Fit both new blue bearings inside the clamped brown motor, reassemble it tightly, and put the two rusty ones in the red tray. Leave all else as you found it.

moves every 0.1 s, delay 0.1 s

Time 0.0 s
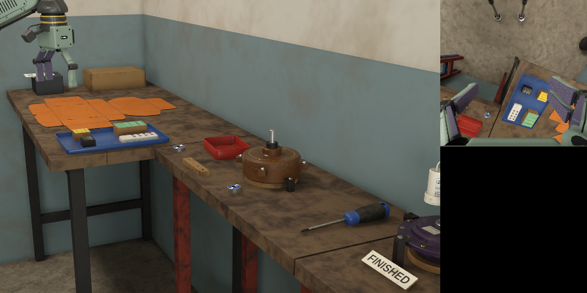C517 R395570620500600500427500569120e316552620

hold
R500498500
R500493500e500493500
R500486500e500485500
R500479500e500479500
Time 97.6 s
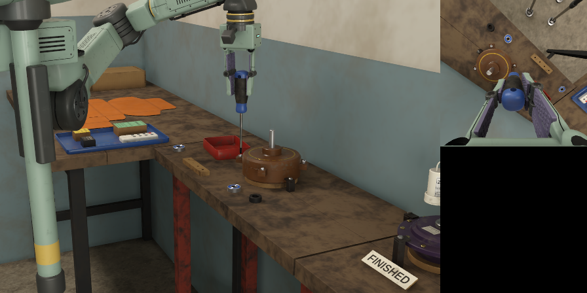C517 R511566592502600502414501550030e433534628

R500501501500553500500e496498500
R500503500500534500500e496495499
R500505500500508500500
R500504500500478500500
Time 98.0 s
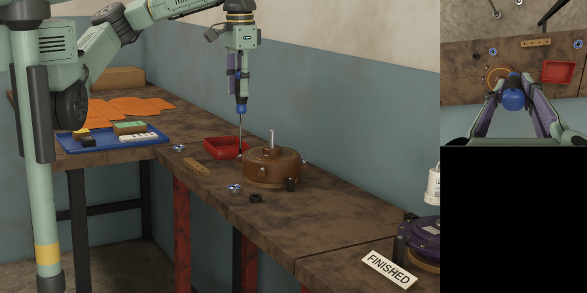C517 R511567592502600500468501595030e431534628

R500502500500455500500e495489496
R501501499500444500500
R501501499500443500500e496483493
R501501500500442500500e499490496
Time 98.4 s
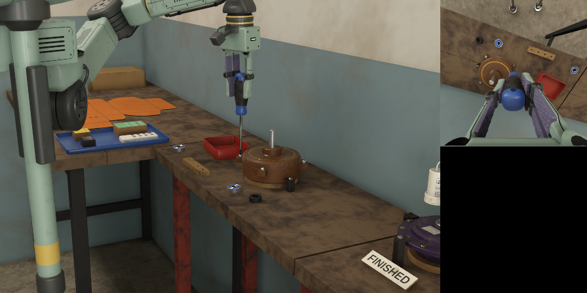C517 R511568592502600501424501565030e429529626

R501501500500441500500e502498499
R501501500500441500500e503497498
R501501500500442500500e503500499
R500501501500442500500e502499499
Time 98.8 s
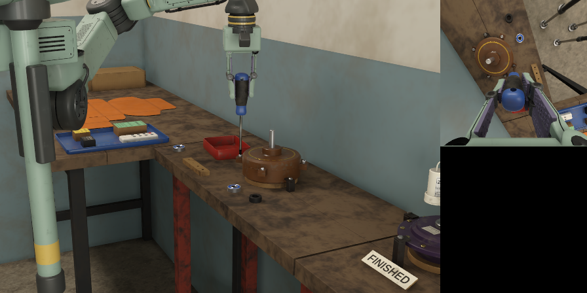C517 R511568592500600503401501484030e430526625

R500501501500443500500e502501500
R500501501500441500500e502501500
R500501501500442500500e501499499
R500501501500442500500e501502501
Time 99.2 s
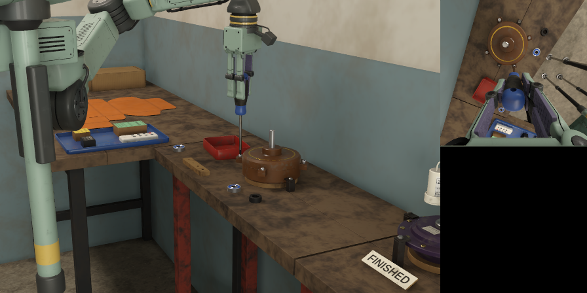C517 R511568592498600502449501414030e431525625

R500501501500443500500e499499500
R500501501500442500500e500501501
R500501501500442500500e498500500
R499501500500442500500e498501501
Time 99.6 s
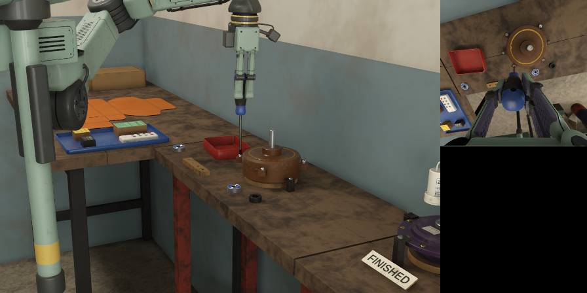C517 R511568592497600500532501405030e431525625

R499501500500443500500e499505503
R499501500500443500500e497502502
R500501501499442500500e496502501
R499501500499441500500e495500501
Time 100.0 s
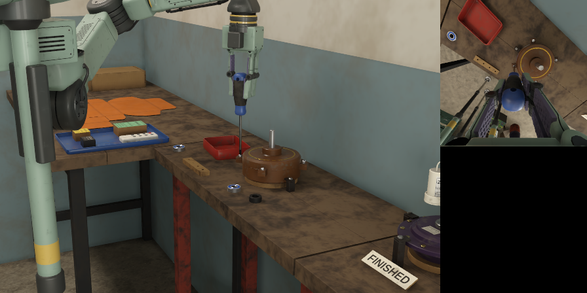C517 R511568593498600498592501462030e430526625

R500501500500446500500e499506503
R500501499500465500500e501508504
R500501500500488500500
hold
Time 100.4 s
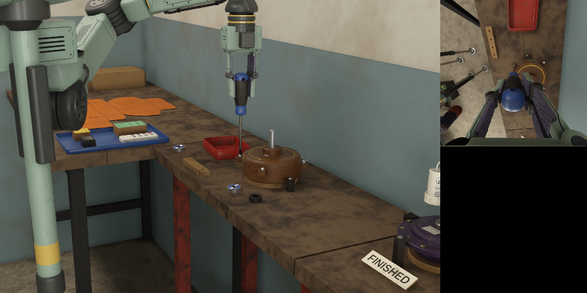C517 R511567593500600497594501533030e429527626

hold
R500498500
R501495500500505500500
R501495500500525500500
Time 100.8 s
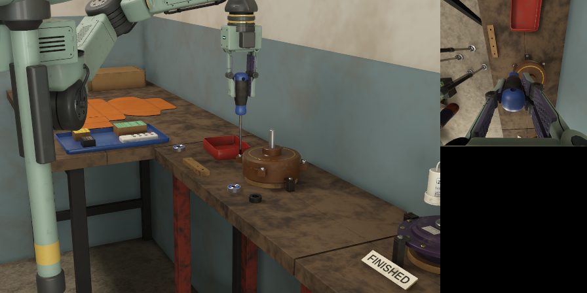C517 R511567593500600497594501535030e429527626

R501497500500546500500
R501500500500556500500
R501500500500558500500e509512503
R500500500500557500500e507505500
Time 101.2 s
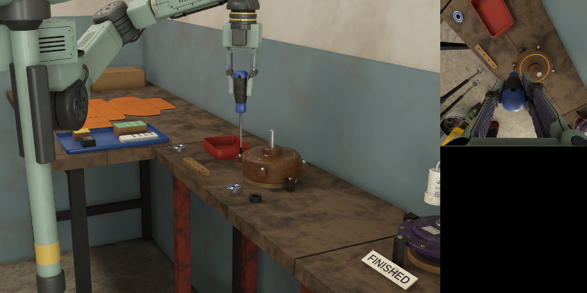C517 R511566592499600498595501468030e433533628

R500500500500557500500e503497498
R501500499500558500500e502496498
R501499499501558500500e502498499
R500500499500559500500e500497499
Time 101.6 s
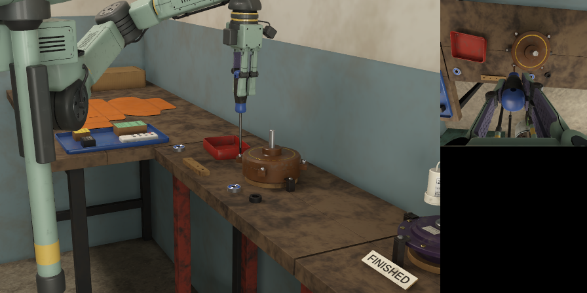C517 R511566592497600500538501407030e434533627

R500500500500557500500e501501500
R500500500500558500500e500501500
R500500499500558500500e500502501
R499499499500559500500e497498500
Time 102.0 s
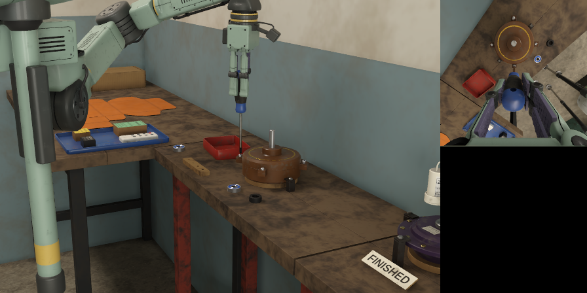C517 R511566592498600502454501411030e435533627

R499499499500558500500e499503501
R500500500500558500500e498501501
R500500500500558500500e498501501
R499500500500558500500e497500501
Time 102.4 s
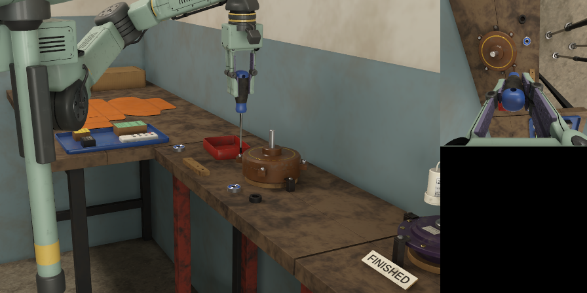C517 R511566592501600503403501477030e434534628

R499500499500558500500e496498500
R499499500500557500500e498501501
R499499500500559500500e497501501
R499500501500559500500e499503501
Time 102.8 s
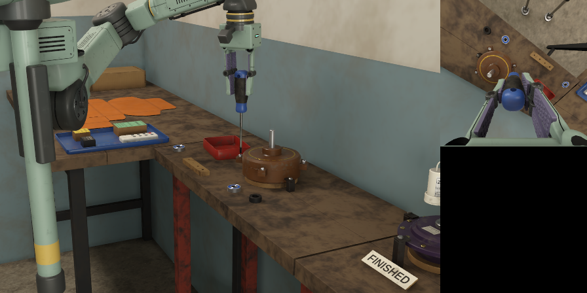C517 R511566592503600501419502559030e432534628

R499501501500555500500e497499500
R500503500500534500500
R500505500501508500500
R501504500501478500500
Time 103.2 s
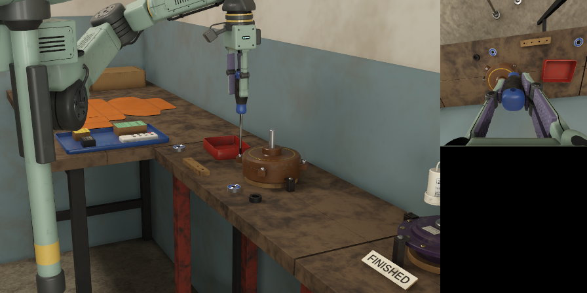C517 R511567592503600500469501595030e431535629

R501502499500455500500
R501501499500444500500
R501501500500442500500e494481492
R501501500500441500500e499492496
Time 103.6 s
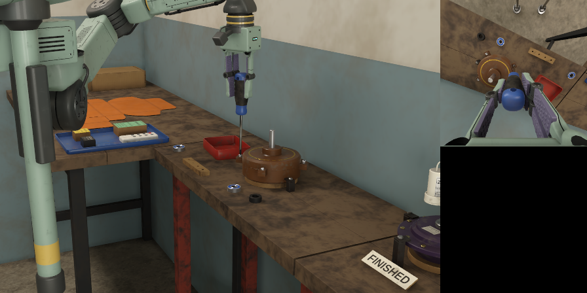C517 R511567592502600502418501557030e429529626

R501501500500442500500e501497498
R501501500500442500500e502498499
R500501500500441499500e502500500
R500501501500442499500e502501500
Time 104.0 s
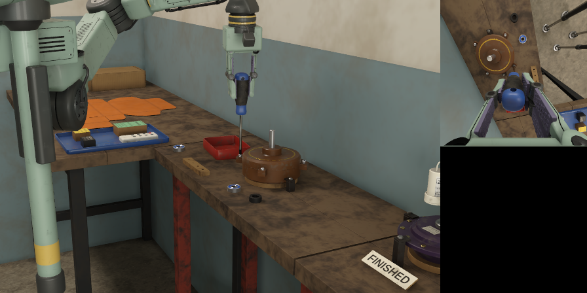C517 R511567592500600503404501473030e430525625

R501501501499442500500e503504501
R501501501499443500500e503503501
R500501501500442500500e501500500
R500501501500443500500e501502501
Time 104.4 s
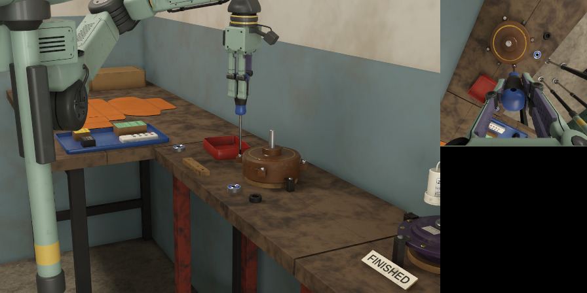C517 R511567592498600502458501409030e431526625

R500501501500442500500e499499500
R500501500500441500500e500502501
R500501500500442500500e498501501
R499501500500443500500e497501501
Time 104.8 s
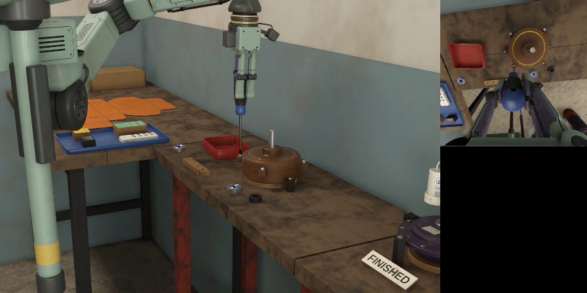C517 R511567592497600500542501409030e431526625

R499501501500442500500e497502502
R499501500500442500500e497502502
R499501500500442500500e497503502
R499501500500443500500e496500500
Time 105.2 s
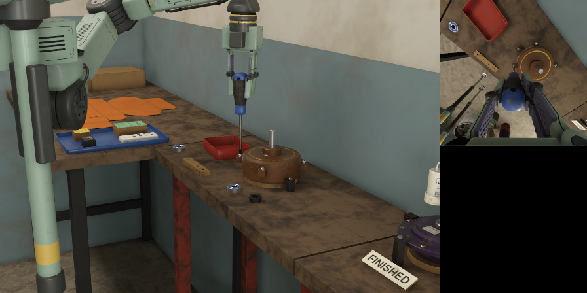C517 R511567593498600498597501474030e430526625

R500501500499447500500e496499500
R500501500500466500500e498501501
R500501500500488500500
hold
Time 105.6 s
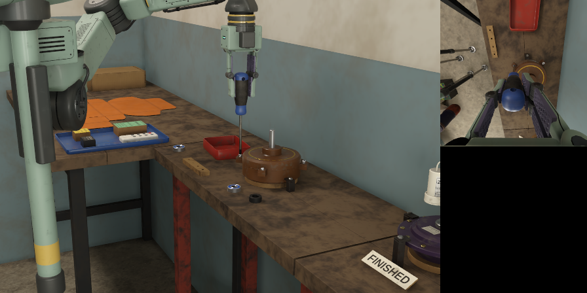C517 R511567592500600497594501535030e428526625

hold
R500498500
R500495500500504500500
R500495500500524500500
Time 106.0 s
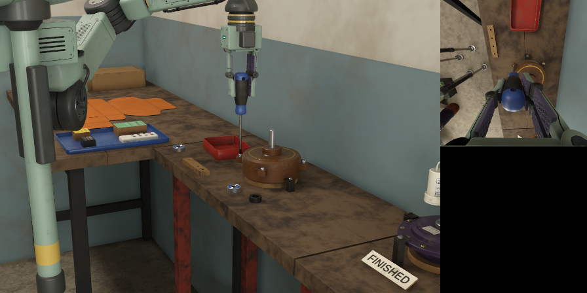C517 R511567593500600497594501534030e428526625

R501497500500546500500
R502500500500556500500
R501500500500558500500
R500500500500559500500e508509502
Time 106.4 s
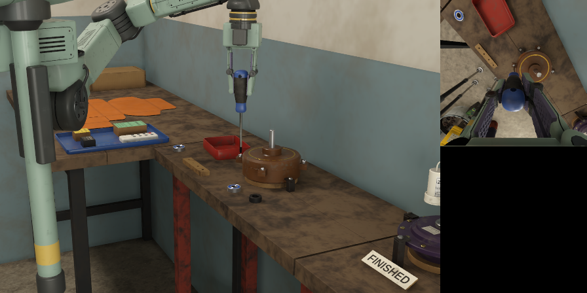C517 R511566593498600497595501469030e432531627

R500500500501557500500e503497498
R500500499501558500500e503497498
R501500499500558500500e501496498
R501500499500557500500e501498499
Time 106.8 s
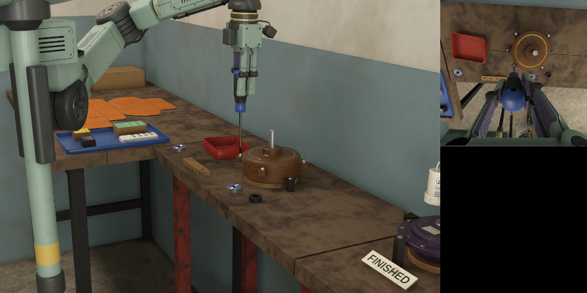C517 R511566592497600500538501408030e435533627

R500499499500558500500e500498499
R500499499500558500500e501503501
R500500500500559500500e499501501
R500500500500558500500e497500501
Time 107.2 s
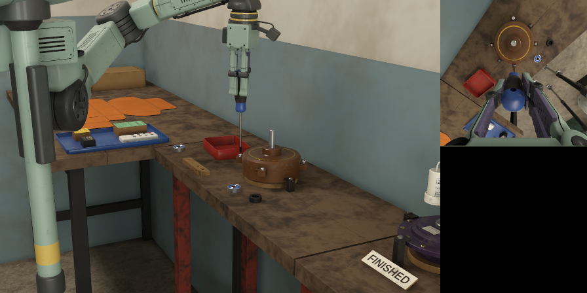C517 R511566592498600502454501411030e435533627

R499500500500557500500e497500501
R499500499500558500500e498502501
R499500499500557501500e499503501
R500500499500557501500e497499500
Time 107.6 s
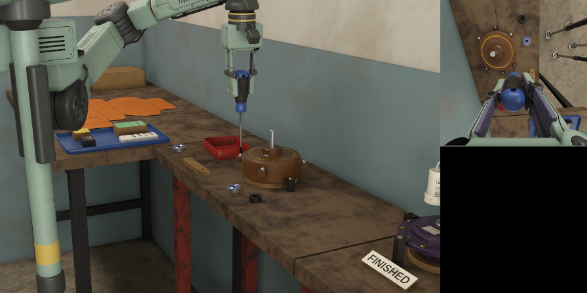C517 R511566592501600503403501477030e434533628

R500499500500558500500e497502502
R499499500500558500500e495500502
R499500501500558500500e496500501
R499500501500558500500e497501501
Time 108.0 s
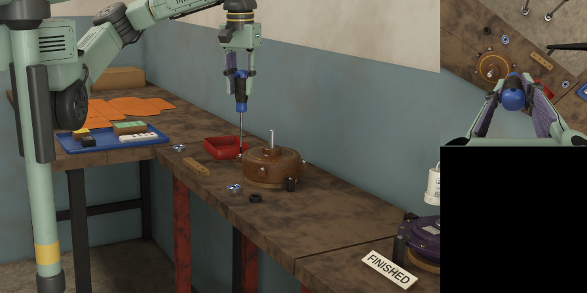C517 R511566592502600502420501560030e433534628

R499500500500554500500e499503501
R500503500500533500500
R500506500500509500500e499502501
R500505500500478500500e495489497
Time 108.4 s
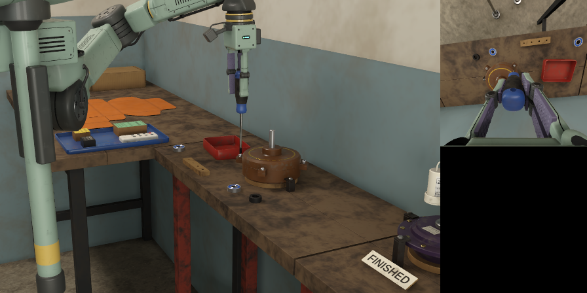C517 R511567592503600500469501595030e432535629

R500501499500455500500e492479493
R501501499500445500500
R501501500500442500500e496484493
R501501500500442500500e500490495
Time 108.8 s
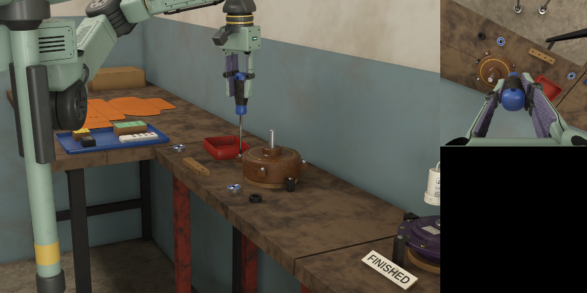C517 R511567592503600502417501556030e429528626

R501501500500442500500e503498498
R501501500500443500500e505502500
R501501500500442500500e504501500
R501501501500443500500e504501500
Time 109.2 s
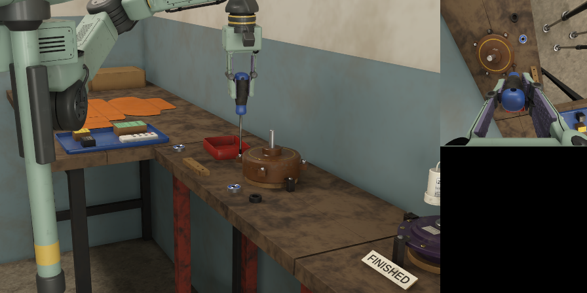C517 R511567592500600503404501474030e430526625

R500501501500441500500e501498499
R500501501500441499500e501501500
R500501501500443500500e500501500
R500501501500442500500e501501500
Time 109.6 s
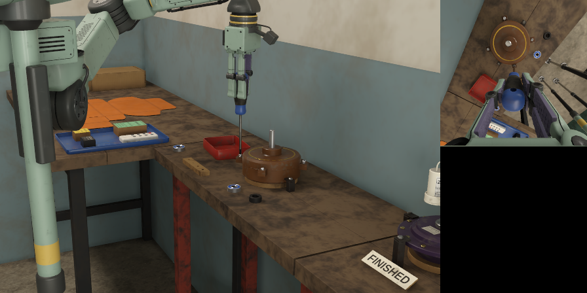C517 R511567592498600502458501409030e431526625

R500501501500442500500e500502501
R500501501500441500500e498499500
R500501501500441500500e499501501
R500501500500442500500e497499501
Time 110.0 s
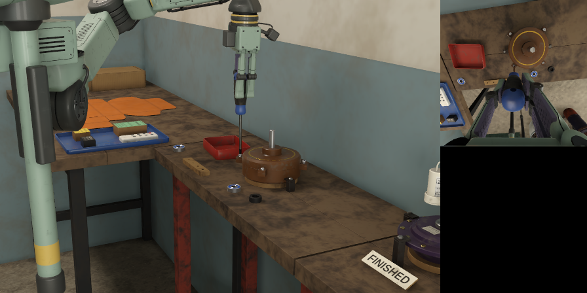C517 R511567593497600500542501409030e431526624

R499501500500442500500e497501501
R499501500500443500500e495502502
R499501500500443500500e496501501
R500501500500441500500e496500501
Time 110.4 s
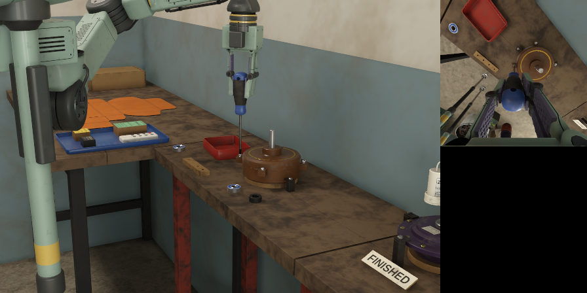C517 R511567593498600498596501473030e430526625

R500501500500446500500e498504503
R500501500500466500500
R500501500500487500500
hold
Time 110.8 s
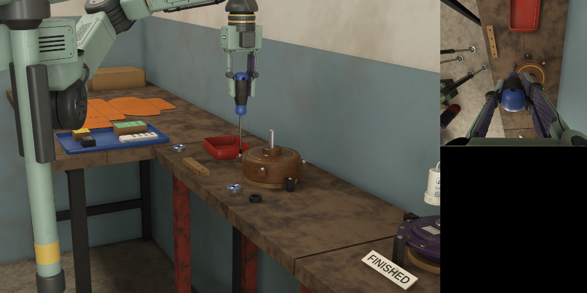C517 R511567593500600497594501535030e428526625

hold
R500498500
R500495500500505500500
R500495500500525500500e508512504
R501497500500546500500
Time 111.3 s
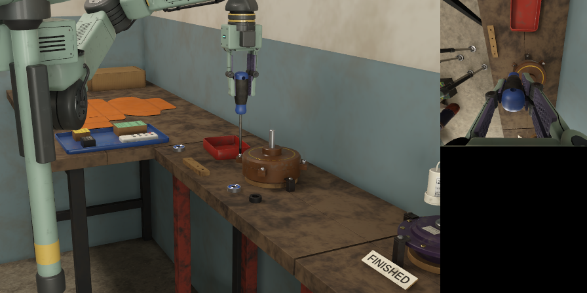C517 R511566593500600497594501533030e428525625

R501500501500557500500
R501500501500558500500e510512503
R501500499500558500500e508507501
R501500499500557500500e503498498
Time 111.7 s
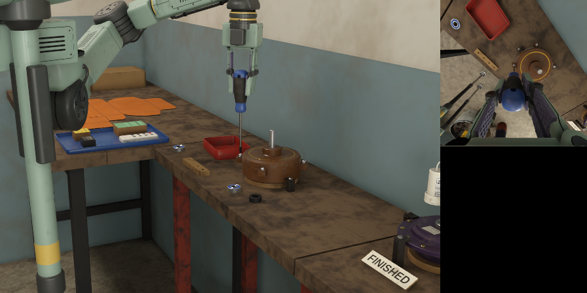C517 R511566593498600498591501458030e433533628

R500500499500557500500e502497498
R500499500500559500500e501498499
R500499500500558500500e503504501
R500500500500558500500e501500500
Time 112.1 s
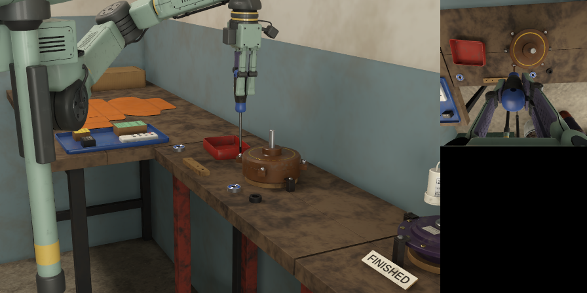C517 R511566592497600500528501404030e435533627

R500500499500558500500e498497499
R500500499500558500500e498498500
R500500499500557500500e497498500
R500500500500558500500e498502501
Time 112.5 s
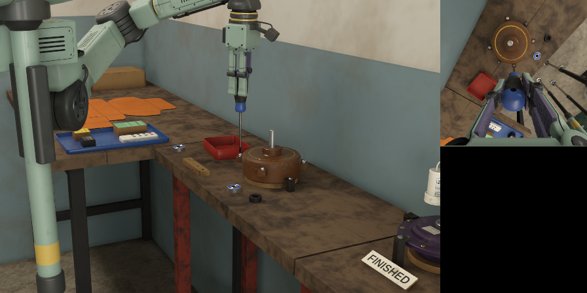C517 R511566592498600502445501417030e435533627

R499500499500558500500e497502501
R499500499500557500500e498504502
R499499499500558500500e496499501
R500499500500558500500e497500501
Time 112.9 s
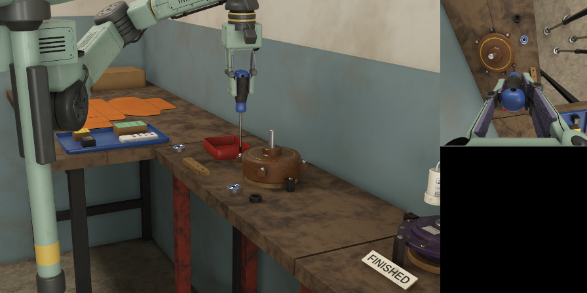C517 R511566592501600503401501488030e434534628

R500499501500558500500e497501501
R499500501500558501500e497500501
R499500500500558501500e498503502
R499500500500553500500e497499500
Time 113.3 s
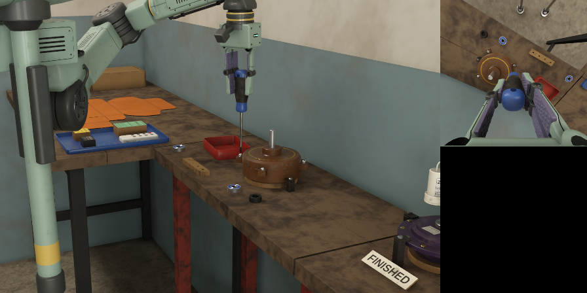C517 R511566592502600501427501568030e432534628

R500503500500534500500e495497500
R500505500500508500500
R500504500500478500500
R500502500500455500500e496487495
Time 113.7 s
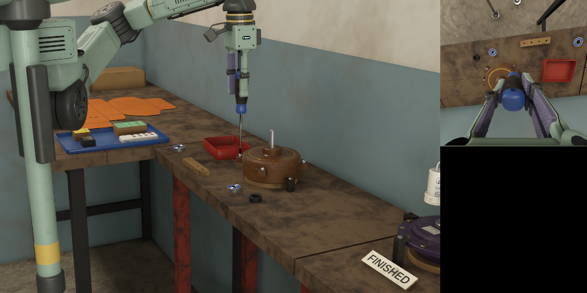C517 R511567592503600500468501595030e431533628

R500501500500444500500
R501501499500442500500e495482492
R501501500500442500500e500490495
R501501500500443500500e505501500
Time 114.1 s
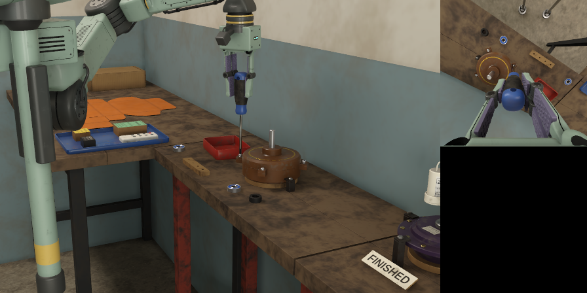C517 R511567592502600502411501546030e428526625

R501501500500441500500e504500499
R501501500500443500500e504500499
R501501501500441500500e504500499
R501501501500442500500e502499499
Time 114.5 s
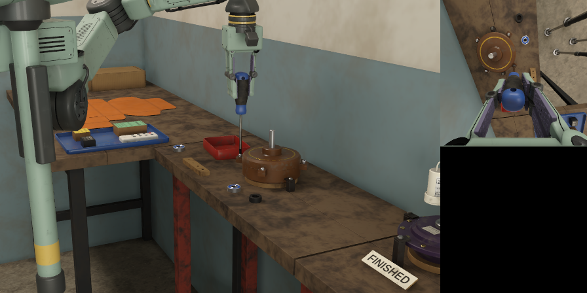C517 R511567592500600503407501463030e430526625

R500501501500442500500e501501500
R500501501500442500500e500498499
R500501501500442500500e500501501
R500501500500441500500e500501501
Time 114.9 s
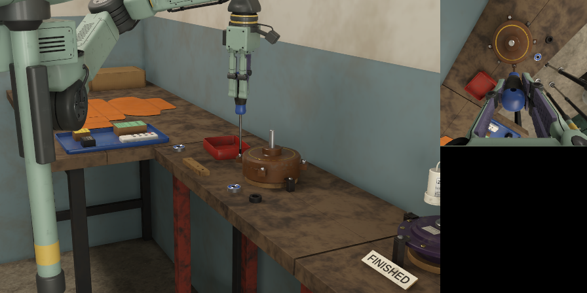C517 R511567592498600502467501406030e431525624

R500501500500443500500e499501501
R500501501500443500500e498502501
R499501501500441500500e496499500
R499501500500443500500e497502502
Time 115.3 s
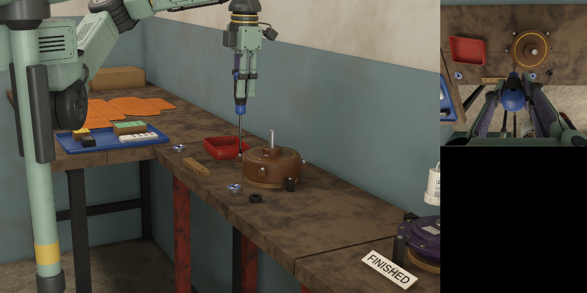C517 R511567593497600500552501415030e431526625

R499501500500442500500e498504503
R500501500500442500500e497501501
R500501500500441500500e496499500
R499501500500446500500e498505503
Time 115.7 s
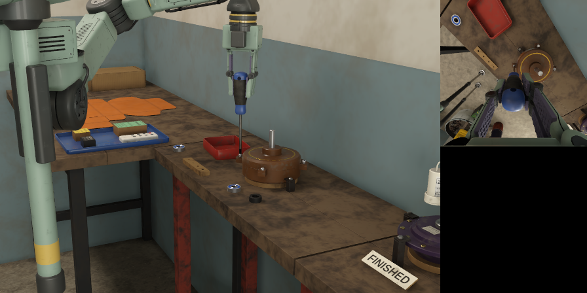C517 R511567593498600498599501484030e429526625

R499501500500466500500
hold
hold
hold
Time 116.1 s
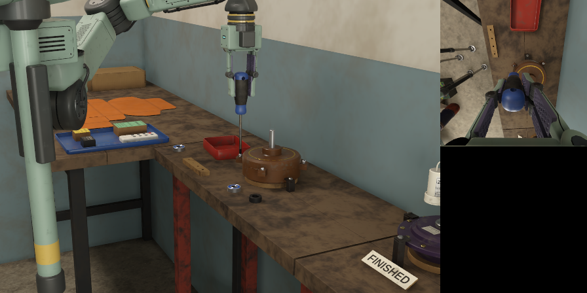C517 R511567593500600497594501535030e428526626

R500498500
R500495500500504500500
R501495500500524500500e508510503
R501497500500546500500e515520506
